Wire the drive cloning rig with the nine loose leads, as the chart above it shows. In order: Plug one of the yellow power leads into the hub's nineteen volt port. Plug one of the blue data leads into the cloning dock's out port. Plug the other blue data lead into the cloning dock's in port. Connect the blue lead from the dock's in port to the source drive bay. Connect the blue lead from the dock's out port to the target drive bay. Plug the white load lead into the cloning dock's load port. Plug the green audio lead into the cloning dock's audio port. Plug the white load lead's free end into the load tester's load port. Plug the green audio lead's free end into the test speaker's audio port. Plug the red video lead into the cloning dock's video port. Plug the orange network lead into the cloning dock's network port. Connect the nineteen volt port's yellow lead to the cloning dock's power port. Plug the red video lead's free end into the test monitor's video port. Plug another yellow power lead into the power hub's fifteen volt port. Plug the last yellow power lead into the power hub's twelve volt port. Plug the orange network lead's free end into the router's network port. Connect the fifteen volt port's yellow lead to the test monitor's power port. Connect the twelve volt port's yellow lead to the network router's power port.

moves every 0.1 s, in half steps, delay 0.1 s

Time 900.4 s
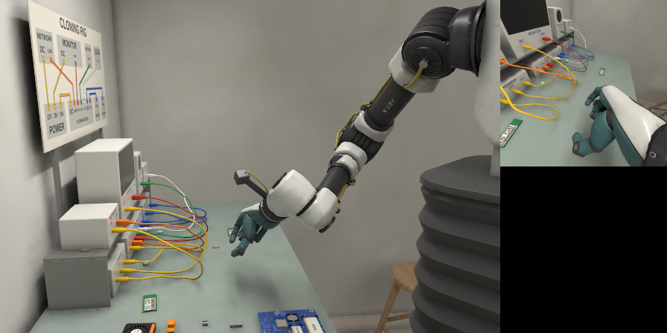C512 R492594465449586494488500599040t515509615i515585616m506544574r490541566l478539560e572536499

hold
hold
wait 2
R498498495
hold
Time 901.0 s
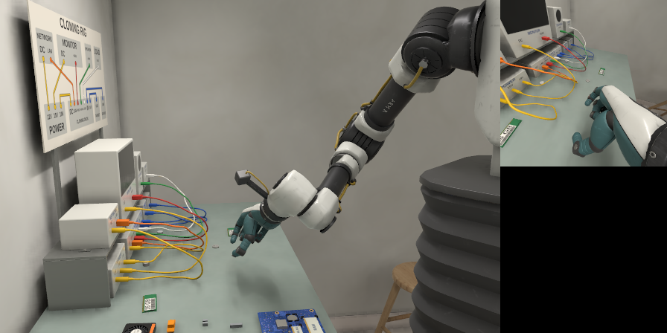C512 R493594465449586494488500599040t515509615i515585616m506544574r490541566l478539560e573536499

hold
hold
hold
hold
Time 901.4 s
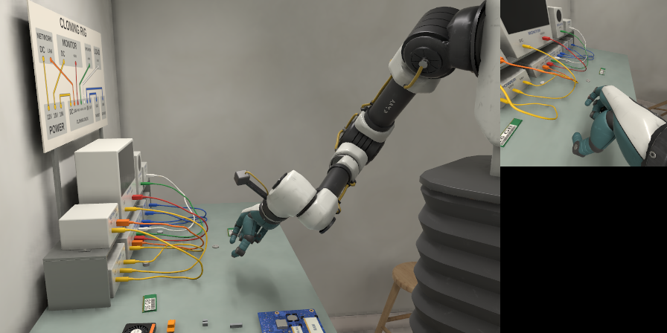C512 R492594465449586494488500599040t515509615i515585616m506544574r490541566l478539560e573536499

hold
hold
hold
hold
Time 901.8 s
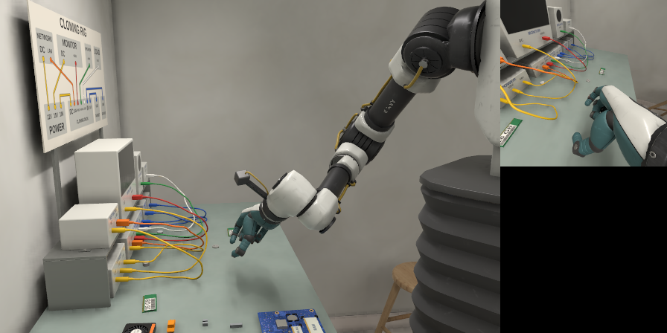C512 R492594465449586494488500599040t515509615i515585616m506544574r490541566l478539560e573536499

done
